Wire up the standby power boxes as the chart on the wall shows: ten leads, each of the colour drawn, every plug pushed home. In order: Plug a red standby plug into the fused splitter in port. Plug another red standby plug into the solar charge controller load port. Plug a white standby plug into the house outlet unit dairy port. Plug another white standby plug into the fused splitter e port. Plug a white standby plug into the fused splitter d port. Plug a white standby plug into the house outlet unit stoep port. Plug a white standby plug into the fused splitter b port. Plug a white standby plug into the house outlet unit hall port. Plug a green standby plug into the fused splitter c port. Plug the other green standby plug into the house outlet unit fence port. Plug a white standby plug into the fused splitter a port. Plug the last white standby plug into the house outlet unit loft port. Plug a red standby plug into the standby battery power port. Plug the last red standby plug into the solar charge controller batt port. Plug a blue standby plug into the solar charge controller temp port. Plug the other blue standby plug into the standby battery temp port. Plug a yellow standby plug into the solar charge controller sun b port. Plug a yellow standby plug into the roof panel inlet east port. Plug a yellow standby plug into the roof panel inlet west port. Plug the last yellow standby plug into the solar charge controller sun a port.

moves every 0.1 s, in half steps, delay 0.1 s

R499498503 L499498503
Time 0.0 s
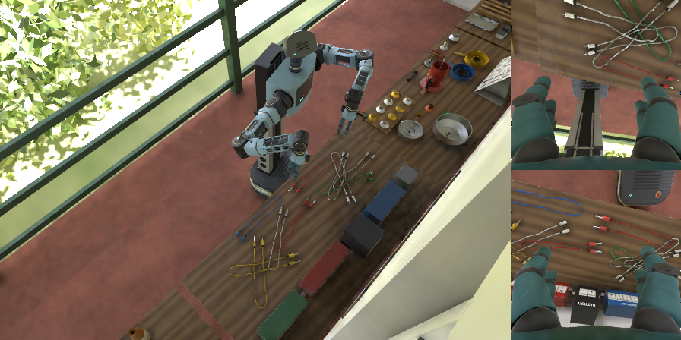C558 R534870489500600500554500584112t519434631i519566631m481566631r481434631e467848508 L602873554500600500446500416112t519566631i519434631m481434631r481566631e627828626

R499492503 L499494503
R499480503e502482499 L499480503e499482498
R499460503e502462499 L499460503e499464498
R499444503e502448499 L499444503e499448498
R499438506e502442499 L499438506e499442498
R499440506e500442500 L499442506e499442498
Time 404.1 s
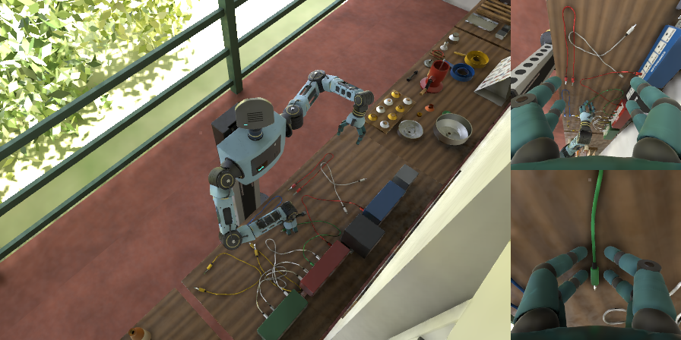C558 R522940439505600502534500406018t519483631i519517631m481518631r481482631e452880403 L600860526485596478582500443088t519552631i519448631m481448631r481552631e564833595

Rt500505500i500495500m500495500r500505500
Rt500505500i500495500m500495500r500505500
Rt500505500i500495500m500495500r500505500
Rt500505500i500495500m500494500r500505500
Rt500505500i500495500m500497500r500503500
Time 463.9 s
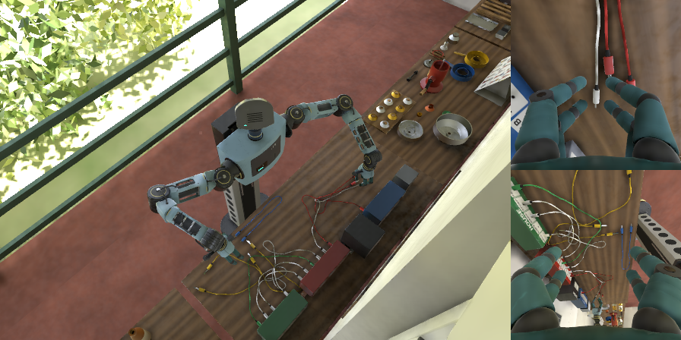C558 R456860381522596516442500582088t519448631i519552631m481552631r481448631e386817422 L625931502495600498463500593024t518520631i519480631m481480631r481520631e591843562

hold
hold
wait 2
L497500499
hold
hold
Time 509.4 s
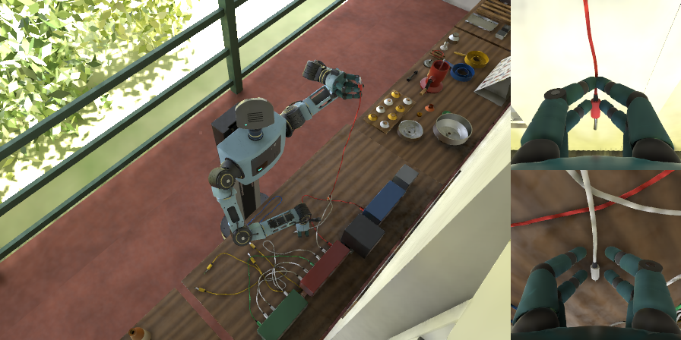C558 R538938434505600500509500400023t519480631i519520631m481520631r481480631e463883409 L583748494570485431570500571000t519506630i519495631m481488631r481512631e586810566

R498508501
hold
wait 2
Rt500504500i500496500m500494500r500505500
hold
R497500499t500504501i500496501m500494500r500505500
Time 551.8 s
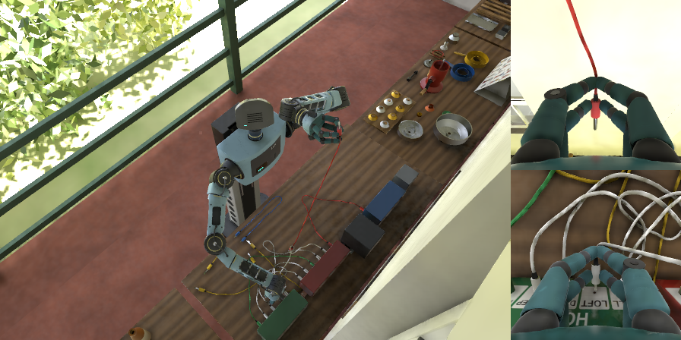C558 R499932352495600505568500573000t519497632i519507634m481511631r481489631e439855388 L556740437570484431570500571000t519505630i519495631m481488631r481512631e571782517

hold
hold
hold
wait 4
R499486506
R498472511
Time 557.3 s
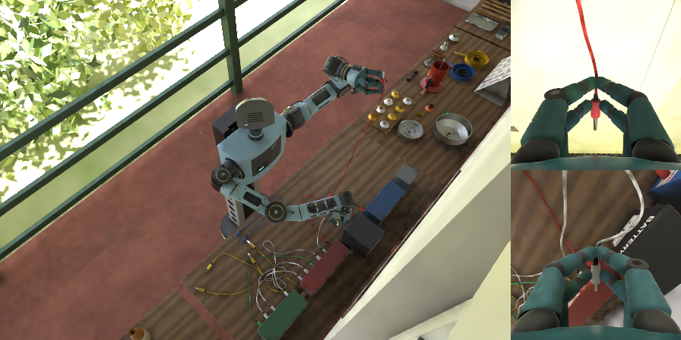C558 R580899430501600505599500484000t519494630i519507632m481512631r481488631e503847417 L604745497570484431570500571000t519505630i519495631m481488631r481512631e585817572

hold
Rt500502498
Rt500502499i500495498
hold
hold
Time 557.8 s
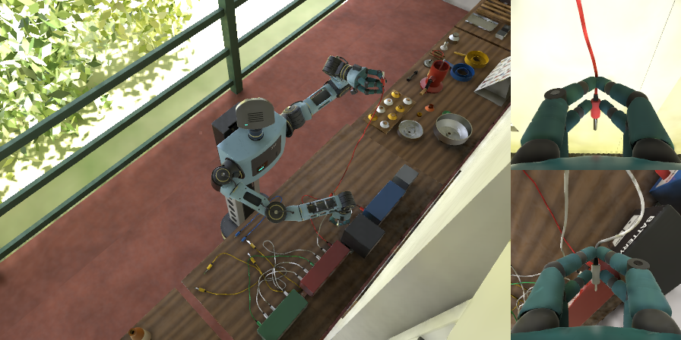C558 R580899430501600505599500484000t519494630i519507631m481512631r481488631e503847417 L604745497570484431570500571000t519505630i519495631m481488631r481512631e585817572

hold
hold
hold
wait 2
Rt500502499
hold
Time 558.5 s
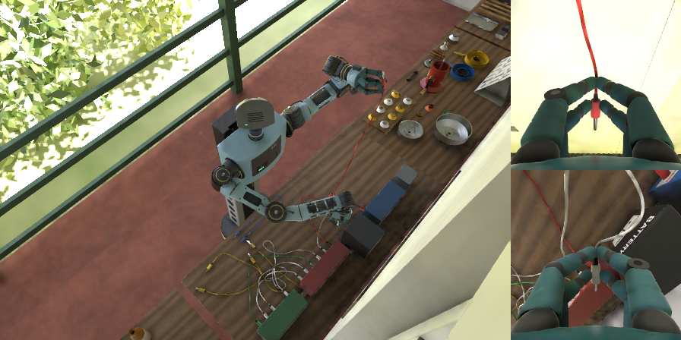C558 R580899430501600505599500484000t519494630i519507631m481512631r481488631e503847417 L604745497570484431570500571000t519505630i519496631m481488631r481512631e585817572

Ri500496498
hold
hold
hold
hold
Rt500501499
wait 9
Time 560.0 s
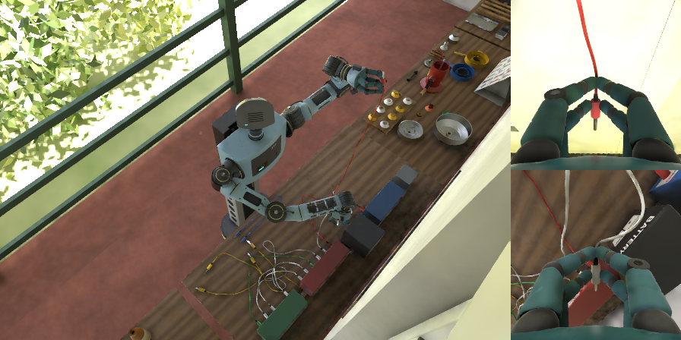C558 R580899430501600505599500484000t519494630i519507631m481512631r481488631e503847417 L604745497570484431570500571000t519505630i519496631m481488631r481512631e585817572

hold
hold
hold
hold
hold
hold
hold
hold
Rt500502499
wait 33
L486498500
L473500499
L456500499e497490499
L441500499
L434500499
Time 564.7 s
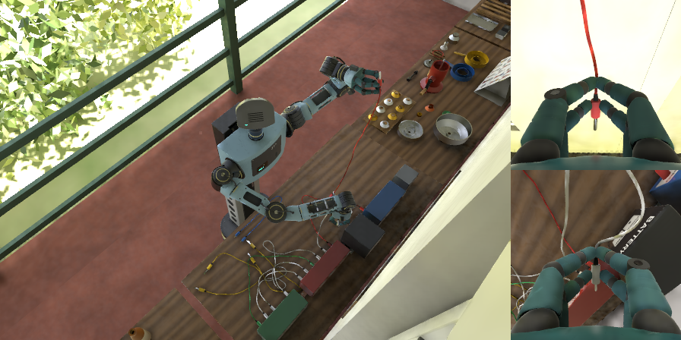C558 R580899430500600505599500484000t519494630i519507631m481512631r481488631e503847417 L600745497570484431570501571000t519505630i519496631m481488631r481512631e585816571

R497500502 L432500500
R497508507503502498500 L431502498
R496522512506504498500 L432502500
R497540521506512498500 L437502499
R495560528504524499500 L444500499
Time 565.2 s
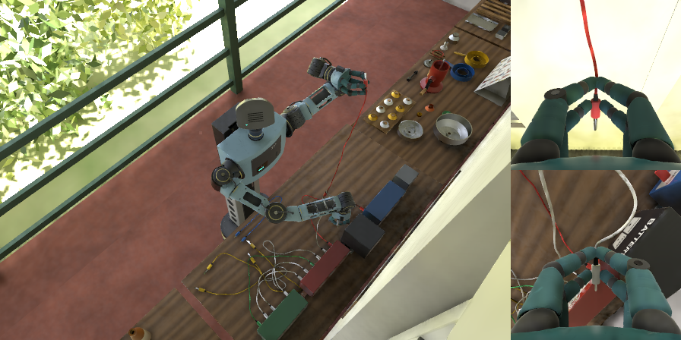C558 R580901431501600507598500483000t519494630i519507631m481512631r481488631e503848417 L587746497570484431570501571000t519505630i519496631m481488631r481512631e585812569

R495584532502538499500 L456500499
R494600531500550500500 L466500499
R493612526500558500500
R492616520499560498500 L487498499
R493610514499550498500
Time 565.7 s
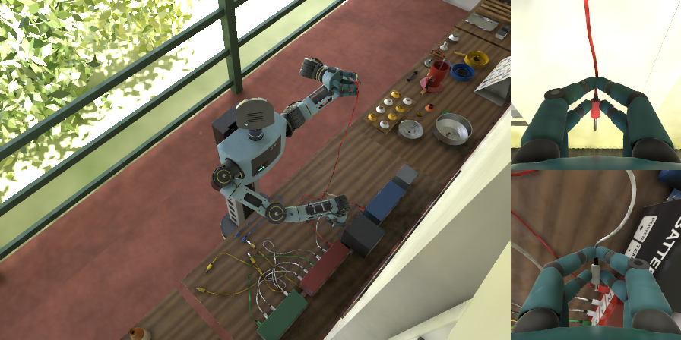C558 R579917437503600508591501458000t519494630i519507631m481512631r481488631e502857421 L580746496570484431570500571000t519505630i519496631m481488631r481512631e585808566

R494598509499538498500e497528531
R494576506499522498500e504518531
R495558503497510499500
R496538501496504501500
R497524499495502503500
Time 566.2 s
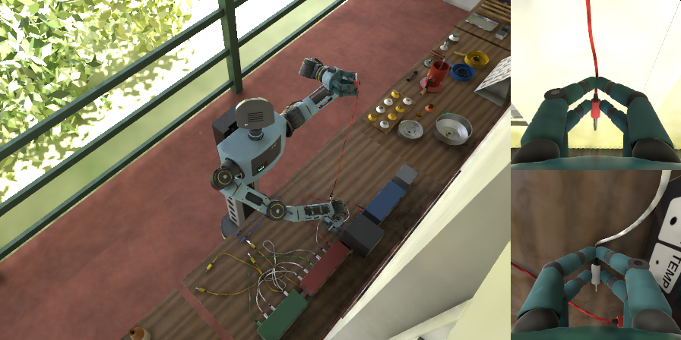C558 R579937439504600506577501437000t519494630i519507631m481512631r481488631e502863428 L580746496570484431570500571000t519505630i519496631m481488631r481512631e585808566

R497512499497500502500
hold
hold
hold
hold
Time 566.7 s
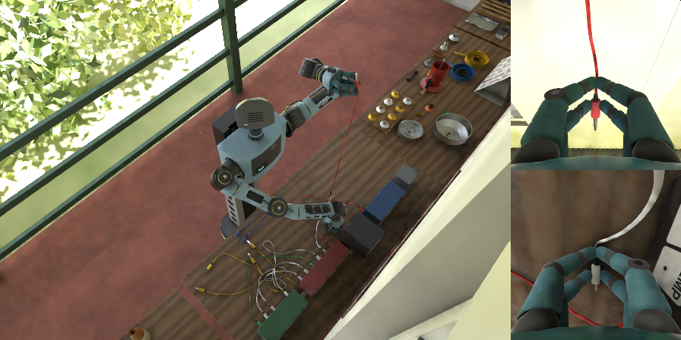C558 R579940439503600504577500437000t519494630i519507631m481512631r481488631e503863432 L580746496570484431570500571000t519505630i519496631m481488631r481512631e585808566

hold
hold
R494498499
hold
hold
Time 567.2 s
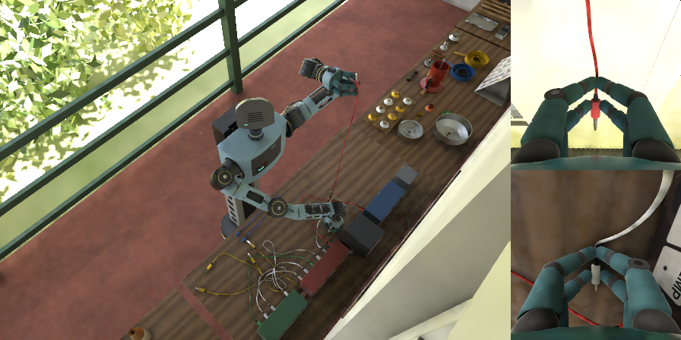C558 R579939439503600504577500437000t519494630i519507631m481512631r481488631e503863431 L580746496570484431570500571000t519505630i519496631m481488631r481512631e585808566

hold
hold
hold
hold
hold
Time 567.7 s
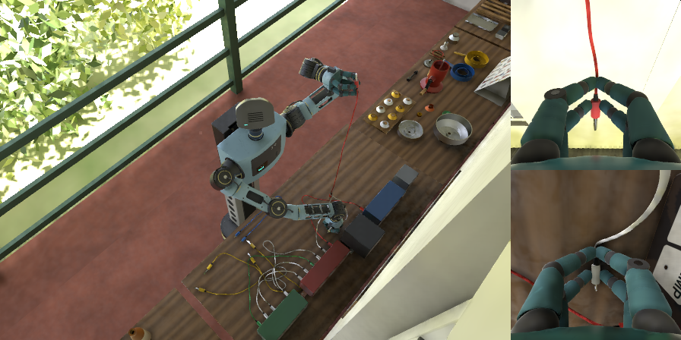C558 R578940439503600504577500437000t519494630i519507631m481512631r481488631e503863431 L580746496570484431570500571000t519505630i519496631m481488631r481512631e585808566

hold
hold
hold
hold
hold
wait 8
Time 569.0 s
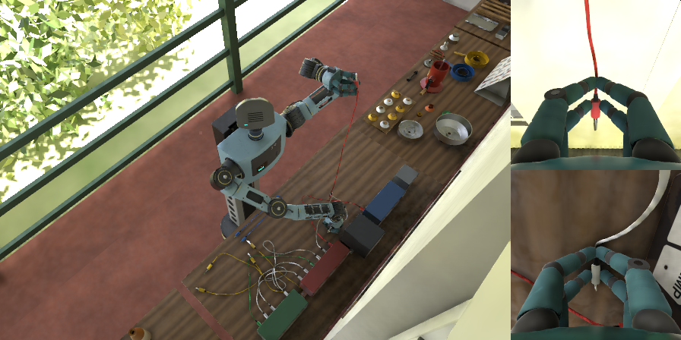C558 R578939439503600504577500437000t519494630i519507631m481512631r481488631e503863431 L580746496570484431570500571000t519505630i519496631m481488631r481512631e585808566

hold
Rt500498500i500501499m500497499r500503499
Rt500488501i500511501m500502500r500498500
Rt500481501i500519501m500506500r500494500
Rm500507500r500494500
Rt500493500i500509500r500495500
Rt500499500i500502499
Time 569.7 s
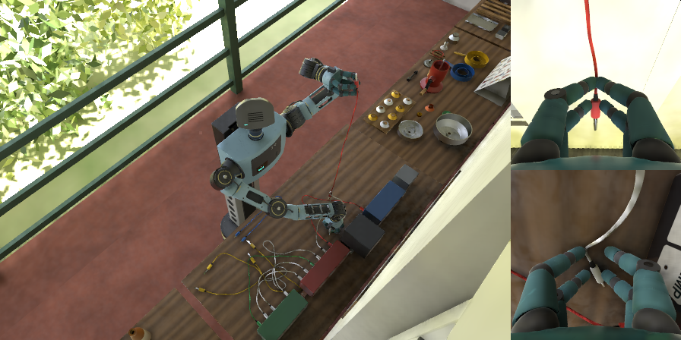C558 R578939439503600504577500437028t519477631i519522632m481517631r481483631e503863431 L580746496570484431570500571000t519505630i519496631m481488631r481512631e585808566

Rt500502500i500499499m500501500
Rt500503500i500498500
Ri500498500
Ri500498500
Rt500501500
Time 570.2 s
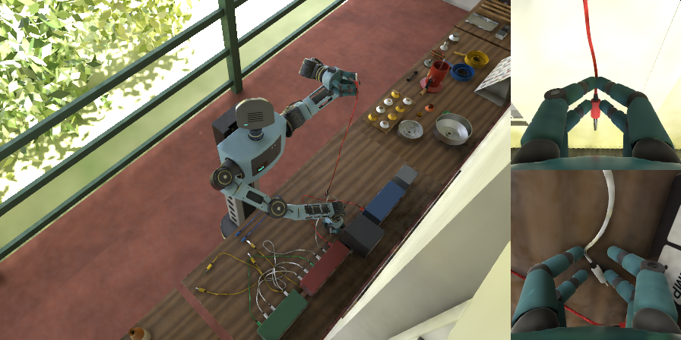C558 R578939439503600504577500437028t519478631i519522631m481520631r481480631e503863431 L580746496570484431570500571000t519505630i519496631m481488631r481512631e585808566

Rt500501500
R497496499i500499500
R497486499t500501500
R497472499i500499500
R496444501t500501500i500498500
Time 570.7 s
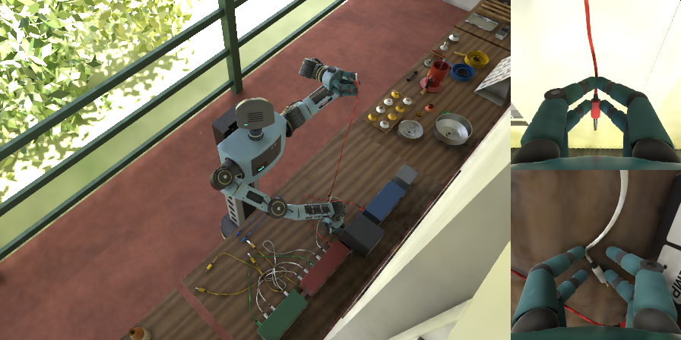C558 R578939439503600504577500437026t519479631i519521631m481520631r481480631e503863431 L580746496570484431570500571000t519505630i519496631m481488631r481512631e585808566

R496416501
R493384497i500499500
R488360493
R477348480e485452435
R460346466
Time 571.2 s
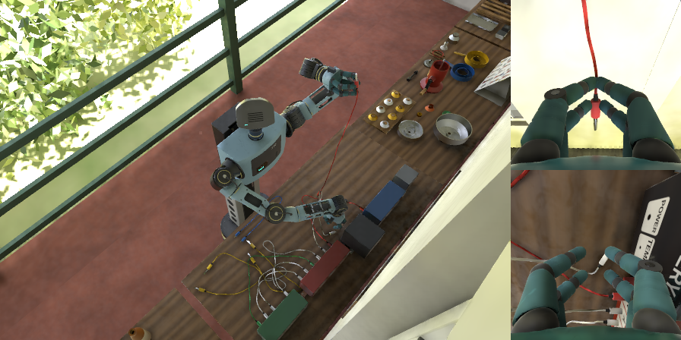C558 R578922438503600504577500437023t519480631i519519631m481520631r481480631e501860422 L580746496570484431570500571000t519505630i519496631m481488631r481512631e585808566

R443352451
R435360443
R444396453
R464438471
hold
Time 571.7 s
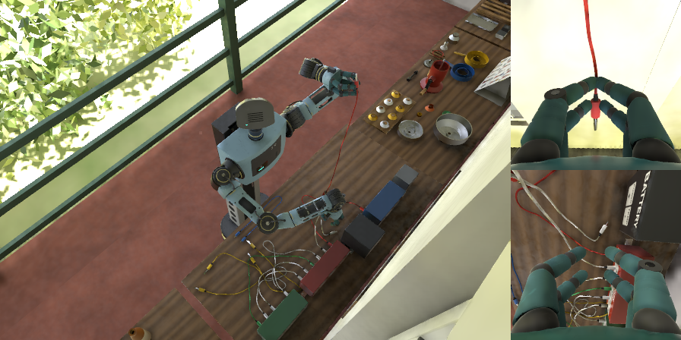C558 R570895431504600504577499437023t519480631i519519631m481520631r481480631e494851407 L580746496570484431570500571000t519505630i519496631m481488631r481512631e585808566

hold
hold
hold
hold
hold
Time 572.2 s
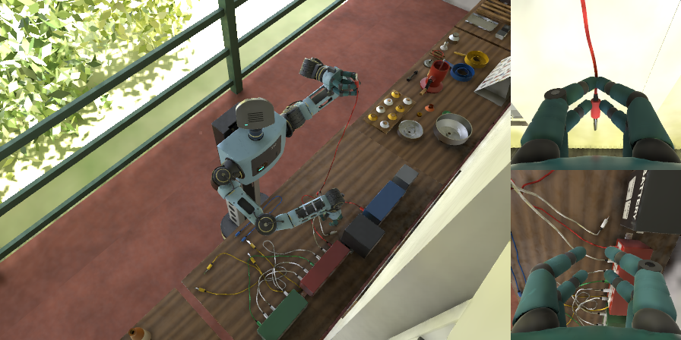C558 R567890428503600504577500437023t519480631i519519631m481520631r481480631e493850406 L580746496570484431570501571000t519505630i519496631m481488631r481512631e585808566

hold
hold
hold
hold
hold
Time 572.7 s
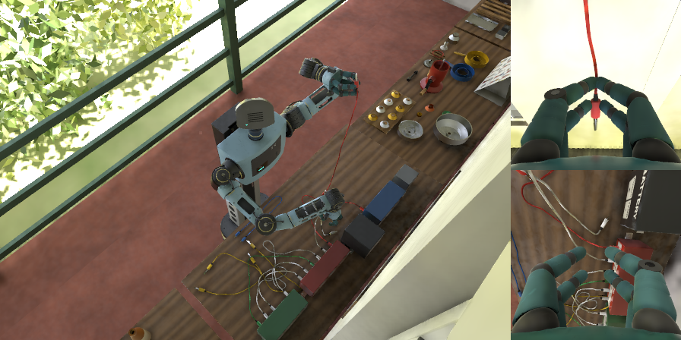C558 R567890428503600504577500437023t519480631i519519631m481520631r481480631e493850406 L580746496570484431570500571000t519505630i519496631m481488631r481512631e585808566

hold
hold
hold
hold
hold
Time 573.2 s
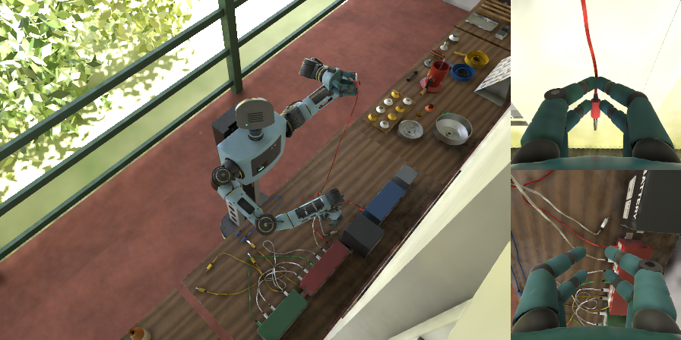C558 R567890428503600504577500437023t519480631i519519631m481520631r481480631e493850406 L580746496570484431570500571000t519505630i519496631m481488631r481512631e585808566

hold
R463470474500494500500t500495501i500506500m500506500r500494500
R430442446498484501500t500483501i500518500m500518500r500483500e442462438
R395432423497462502500t500472500i500529500m500528500r500472500e414440415
R379438413493436504500t500474500i500527500m500526500r500474500e396424413
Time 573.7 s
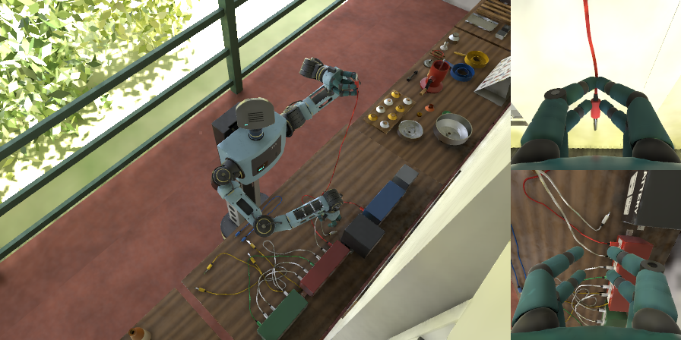C558 R563886425503600504579500439036t519474632i519526631m481526631r481474631e490849402 L581746497570484431570501571000t519505630i519496631m481488631r481512631e585808566

R375450415492414506500e393434427
R382456421490398507500i500508499r500491499e394452443
R389460428489388505500e399466457
R391462431488384503500
R389466435488384501500m500501500
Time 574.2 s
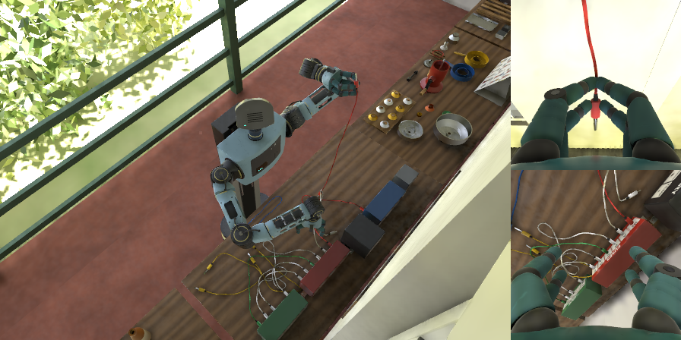C558 R540876408501600498600499492087t519448632i519552631m481551631r481449631e468837387 L580746496570484431570500571000t519505630i519496631m481488631r481512631e585808567

R384468438487384499500
R378470447488384496500
R373474455489384495500
R373476462491384494500
R371478466491384494500
